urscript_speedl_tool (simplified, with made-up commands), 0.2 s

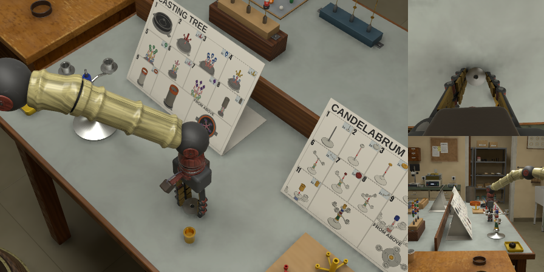R -17 1360 849, 0 100 1, 70 0 -71, 50. Camera 1382, 1 78 62, 100 -1 0

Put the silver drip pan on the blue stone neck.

speedl(in_tool([-0.001, 0.001, -0.016, 0.00, 0.00, 0.00]), a=5)
rq_move(183)
